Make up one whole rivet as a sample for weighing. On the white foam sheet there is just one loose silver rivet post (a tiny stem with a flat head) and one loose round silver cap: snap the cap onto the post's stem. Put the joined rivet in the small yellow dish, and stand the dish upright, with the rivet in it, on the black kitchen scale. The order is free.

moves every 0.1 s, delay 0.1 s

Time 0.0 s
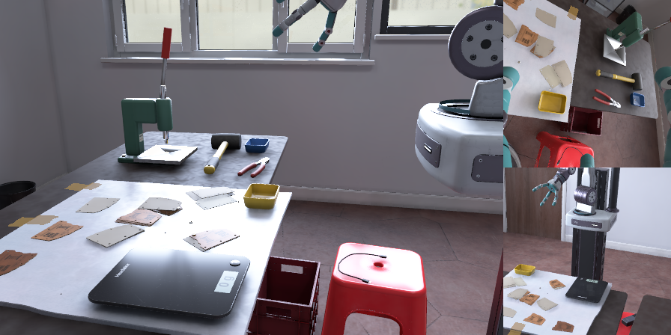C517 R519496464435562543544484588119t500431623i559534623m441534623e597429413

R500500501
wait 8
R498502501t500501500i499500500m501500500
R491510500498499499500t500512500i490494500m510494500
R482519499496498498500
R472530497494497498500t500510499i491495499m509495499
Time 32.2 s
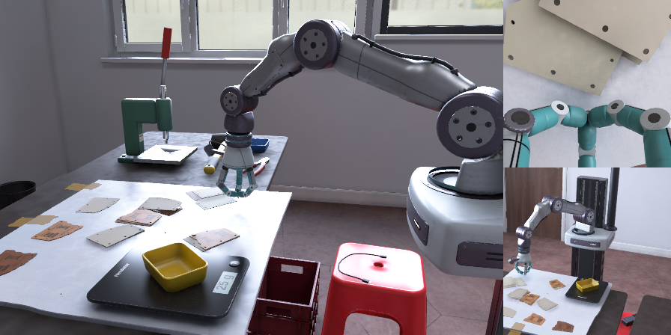C517 R491590483496600503589502546003t500492611i507504610m493504610e534502455

R492480458515483522500i496496497m504496497
R491483455514482522500i496496497m504496497
R490486452513481520500i496496497m504496497
R488489449511480516500i496496496m504496496
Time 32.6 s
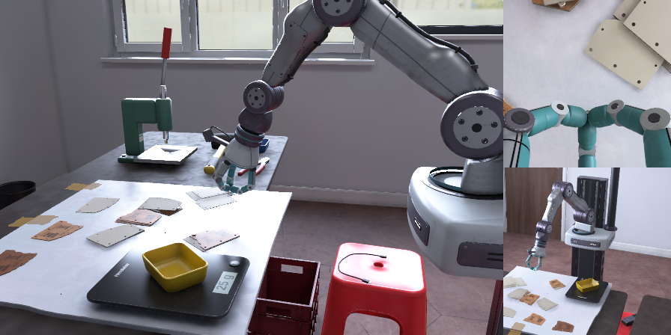C517 R487581467464591518572516567003t500492611i507504610m493504610e540484442

R487493446508479509500i496496496m504496496
R486497445506479503500i496496496m504496496
R485500446505479500500i496496497m503496497
R485500446504479498500i496496497m503496497
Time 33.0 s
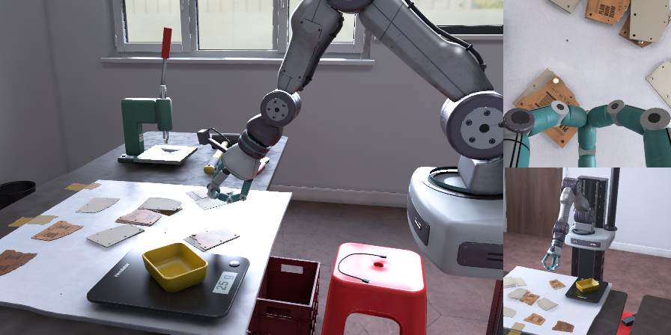C517 R481577445445582514545515588003t500492611i507504610m493504610e539480430

R485500445503479493500t500505496i496496497m503496497
R485500445503479487500i496495496m503496497
R485500448503480480500i496495496m503496497
R485500452503481475500t500504497i496495496m504496497
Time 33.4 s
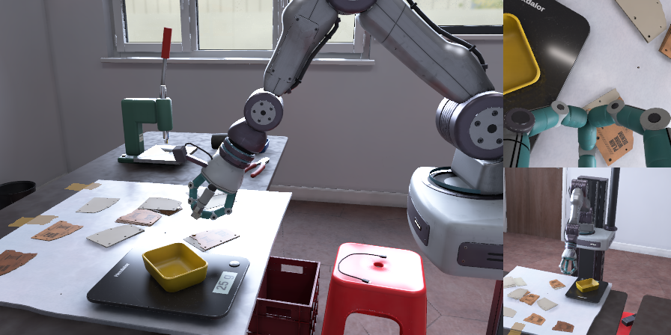C517 R475578422451587502517507598003t500493611i507504611m493504610e537481420

R486500455503483473500i496495496m504495496
R488501457503484474500i496495496m504495496
R492503467503487479500i496495496m504495496
R495505479502492486500i496495496m504495496
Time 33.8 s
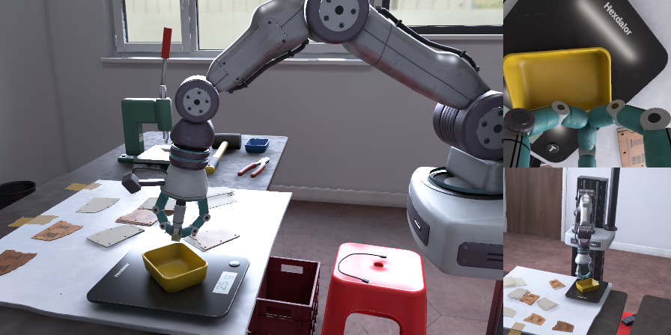C517 R470578403487599499492500600003t500493610i507504611m493504610e527494410

R498503490501496493500i496495496m504495496
Ri496495496m504495496
Ri496495496m504495496
Ri496495496m504495496
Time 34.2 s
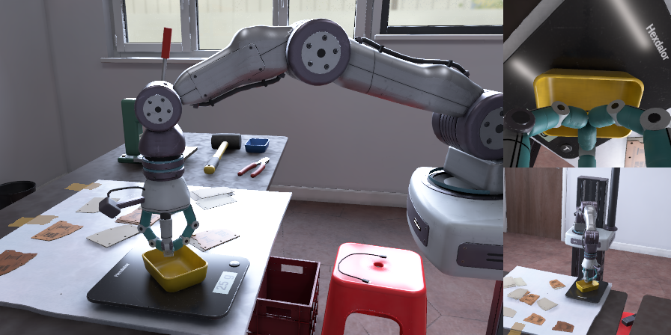C517 R469580397501600500484500599003t500493610i507504611m493504610e522505406

Ri496495496m504495496
Ri496495496m504495496
Ri496495496m504495496
Ri496495496m504495496
Ri496495496m504495496
Ri496495496m504495496
Ri496495496m504495496
Ri496495496m504495496
Ri496495496m504495496
Ri496495496m504495496
Ri496495496m504495496
Ri496495496m504495496
Ri496495496m504495496
Ri496495496m504495496
Ri496495496m504495496
Ri496495496m504495496
Ri496495496m504495496
Ri496495496m504495496
Ri496495496m504495496
Ri496495496m504495496
Ri496495496m504495496
Ri496495496m504495496
Ri496495496m504495496
Ri496495496m504495496
Ri496495496m504495496
Ri496495496m504495496
Ri496495496m504495496
Ri496495496m504495496
Ri496495496m504495496
Ri496495496m504495496
Ri496495496m504495496
Ri496495496m504495496
Ri496495496m504495496
Ri496495496m504495496
Ri496495496m504495496
Ri496495496m504495496
Ri496495496m505495496
R501501501i496495496m505495496
R501506501500501500500i496495496m504495496
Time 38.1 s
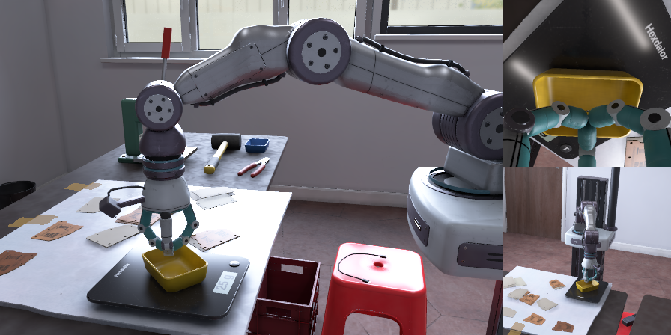C517 R469580397500600500484500599003t500493610i507504611m493504611e522504406

R501511501500502500500i496495496m504495496
R501515500500502500500i496495496m504495496
R500516500t500503498i496495496m504495496
R500513501500501501500i496495496m504495496
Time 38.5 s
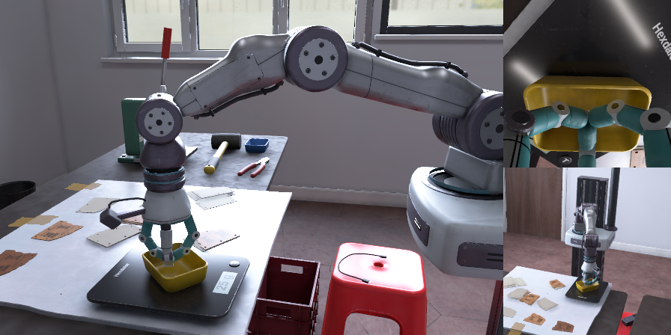C517 R469585397501600500486500599003t500493610i507504611m493504611e522507406

R501509501i496495496m504495496
Ri496495496m504495496
Ri496495496m504495496
Ri496495496m504495496
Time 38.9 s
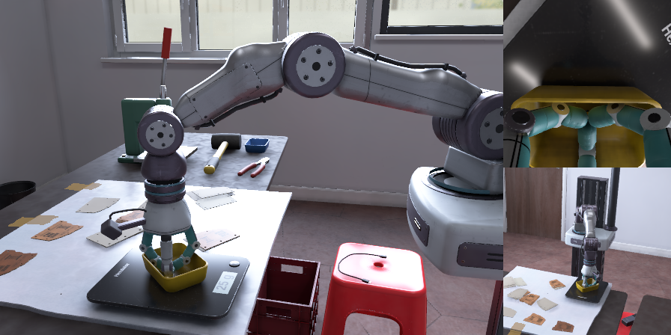C517 R469589397500600500487500599003t500493610i507504611m493504611e521509406

Ri496495496m504495496
Ri496495496m504495496
Rt500502499i498498498m502498498
Rt500499500i501500500m499500500
Rt500497500i502501500m498501500
Rt500495500i504502500m496502500
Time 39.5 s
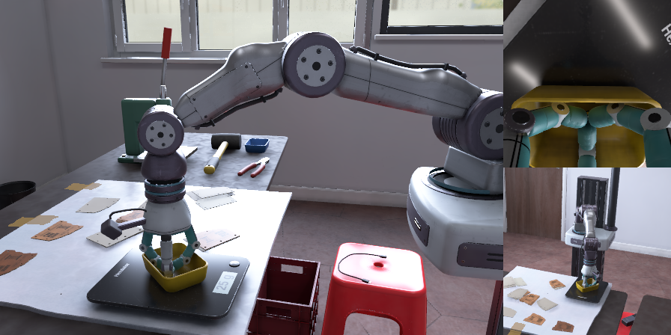C517 R469589397500600500487500599003t500492610i508504610m492504610e521509406

Rt500495500
hold
hold
Rm498501501
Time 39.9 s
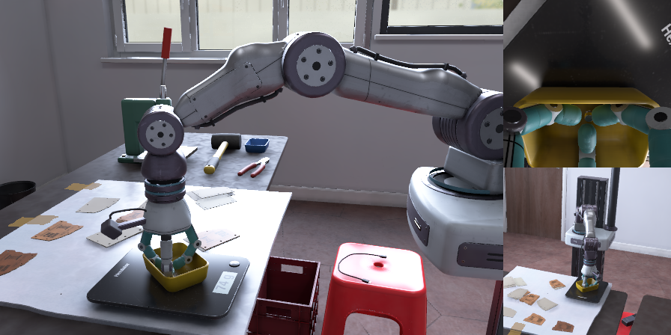C517 R469589397500600500487500599011t500487610i510506610m490506610e521509406

Ri501501501
Rt500500501
R501499501i502501501m498501501
R501497501m497501502
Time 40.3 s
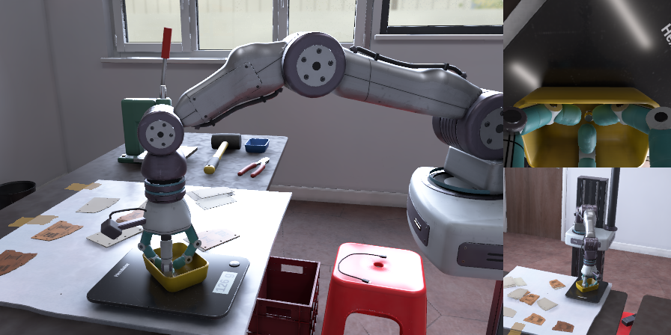C517 R469589397500600500487500599011t500487611i511506611m490506610e521509406

R501495501
R501494500m499501501
R501492500i499500500
R501489501m501500499
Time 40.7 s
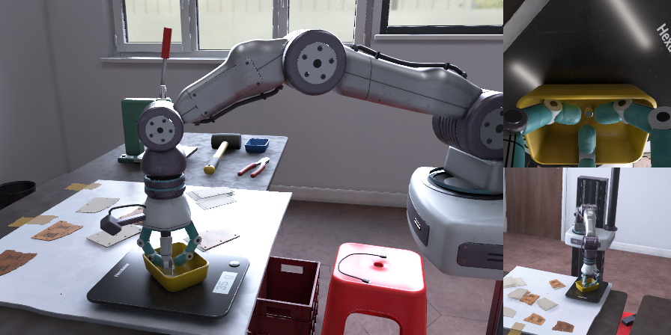C517 R469587397500600500487500599014t500487611i512507611m488507612e521508406

R501488501
R501488501
R502491500
hold
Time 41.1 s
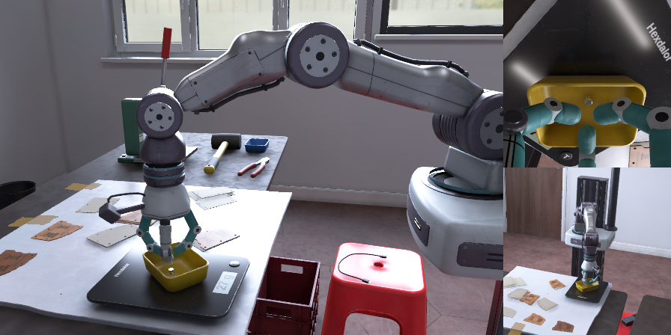C517 R469582397500600500487500599013t500487611i511507611m488507611e522506406

R501499501t500499500
hold
Rt500499500i501501500m499500500
R503493501500500501500t500488500i511507500m489506500
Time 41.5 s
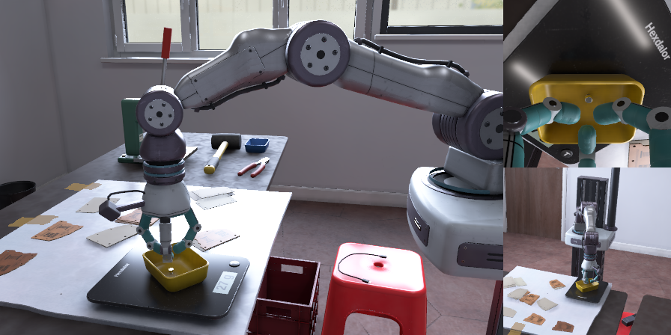C517 R469582397500600500487500599014t500486611i511507611m488507611e522505406

R506483501499500503500t500485500i514508500m487508500
R511474502498500509500
R517470503497500517500
R523469504497500522500
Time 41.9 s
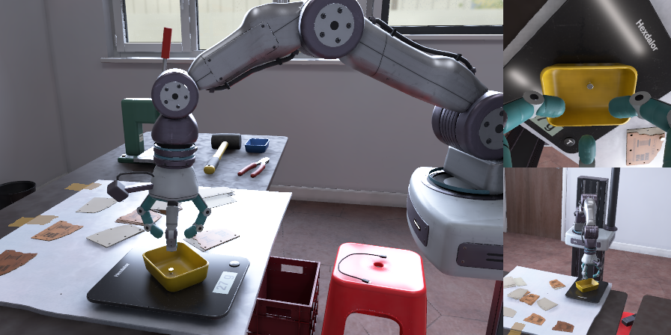C517 R471574397490600499487500599042t500472611i524514611m476514611e527496407

R527468505496500525500
R527470505496500525500
R522476504497500521500
R516483504498500515500
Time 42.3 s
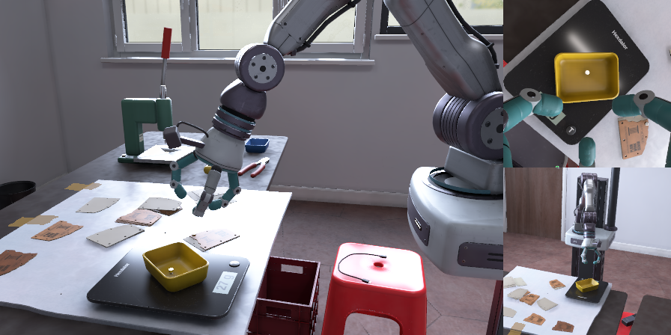C517 R481561399455589493486501599045t500471611i525515611m475514611e546473410

R509491503499500508500
hold
hold
hold
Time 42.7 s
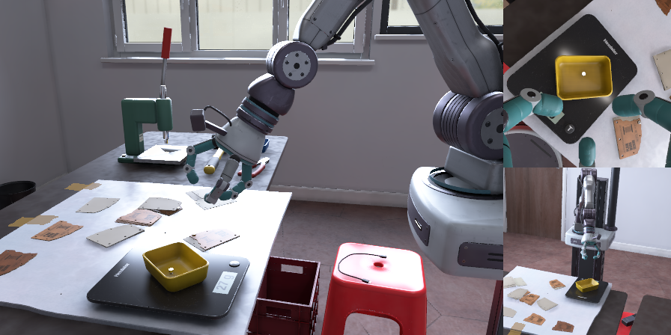C517 R484557399446584491486502599045t500471611i525515611m475514611e554468412

R500500501500500500500
hold
hold
hold
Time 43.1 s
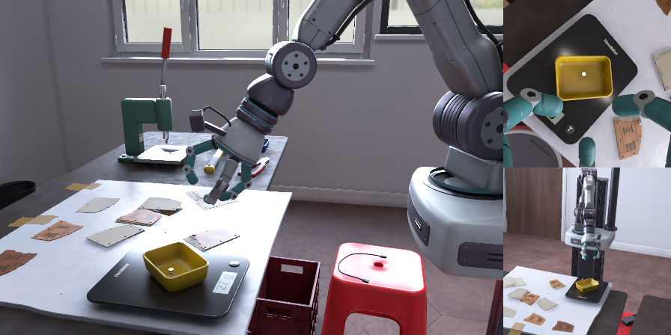C517 R484557399446584491486502599045t500471611i525515611m475514611e554468412

hold
hold
hold
hold
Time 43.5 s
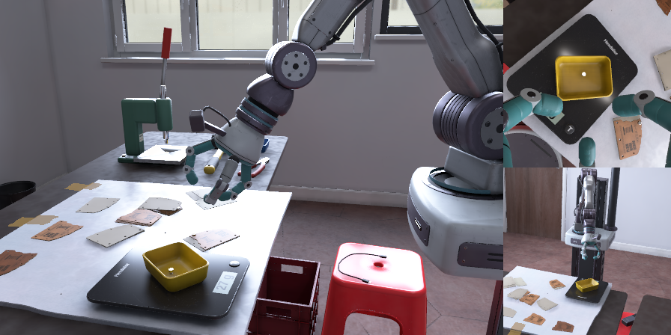C517 R484557399446584491486502599045t500471611i525515611m475514611e554468412

done
